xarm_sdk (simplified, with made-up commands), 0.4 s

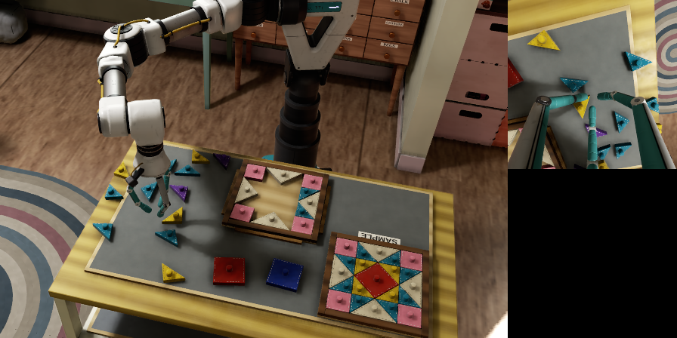R 567 -495 894, -1 0 -100, -89 -46 1, 23, tips 0 -17 199, 15 9 200, -15 9 200. Base. Camera 1578 -434 1992, -71 13 -69, 13 99 5
arm.set_servo_cartesian([567.3, -495.3, 893.5, 179.6, 0.3, -62.6])
arm.set_gripper_position(110)
arm.move_thumb(0.0, -17.5, 199.3)
arm.move_index(15.4, 9.2, 199.5)
arm.move_middle(-15.3, 9.0, 199.7)
base.move(0.0, 0.0, 0.0)

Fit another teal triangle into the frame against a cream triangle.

arm.set_servo_cartesian([571.3, -610.4, 877.4, 179.9, 0.1, -62.1])
arm.move_thumb(0.0, -17.7, 199.4)
arm.move_index(14.8, 9.1, 199.7)
arm.move_middle(-14.9, 9.0, 199.8)
base.move(0.0, -0.1, 0.0)
